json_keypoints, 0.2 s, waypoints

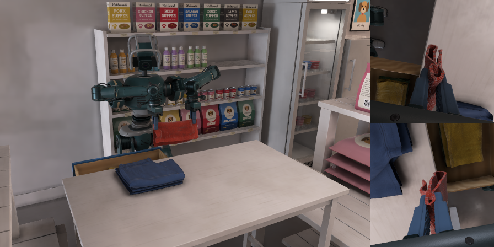R 478 -105 1100, 8 0 -100, -100 0 -8, 8. L 484 132 1101, 9 1 -100, 100 0 9, 12. Base. Camera 2111 -746 1723, -84 43 -33, 45 89 1
{"right": {"points": [468.0, -105.0, 1219.2, 492.1, -104.7, 1100.8, 464.1, -104.8, 1098.4]}, "left": {"points": [473.0, 131.3, 1220.1, 499.9, 132.3, 1102.1, 468.3, 132.2, 1099.2]}, "base": [0.0, 0.0, 0.000]}

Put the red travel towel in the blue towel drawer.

{"right": {"points": [467.7, -104.9, 1219.5, 490.3, -104.6, 1101.0, 465.1, -104.7, 1098.9]}, "left": {"points": [472.7, 131.4, 1220.4, 497.5, 132.4, 1102.1, 470.0, 132.3, 1099.6]}, "base": [-8.5, -34.7, 0.000]}
